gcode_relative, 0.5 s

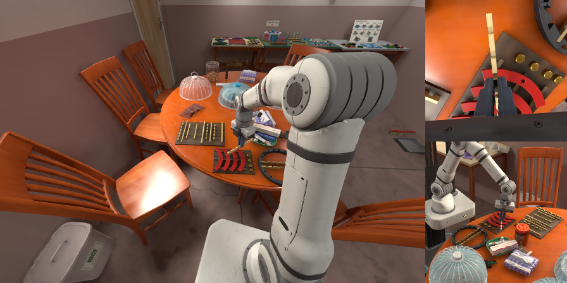R 497 159 70, -7 -9 -99, -63 -76 11, 5. Camera 1 171 597, 66 18 -73, 26 -96 0

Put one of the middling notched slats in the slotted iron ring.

G91 G1 X1.7 Y-101.1 Z-0.6 A-2.0 B1.8 C-19.3 S0.0
